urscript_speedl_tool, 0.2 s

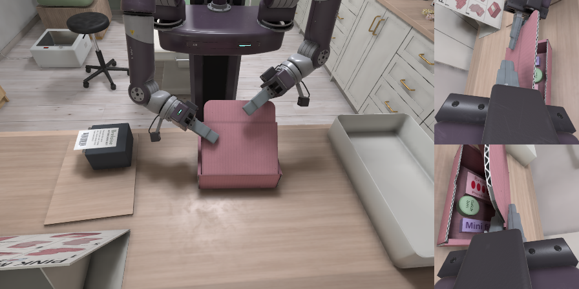R 10 494 452, 84 39 -38, 9 -79 -60, 9. L 104 420 492, -74 48 -48, -4 68 73, 0. Base. Camera 1446, 3 76 65, 100 -5 0

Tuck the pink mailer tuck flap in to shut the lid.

speedl(in_tool([0.000, 0.000, 0.000, 0.00, 0.00, 0.00]), a=5) # right
rq_move(254) # right
speedl(in_tool([0.194, 0.028, 0.107, -0.11, -0.08, -0.15]), a=5) # left
rq_move(255) # left
set_base([0.000, 0.000, 0.00])
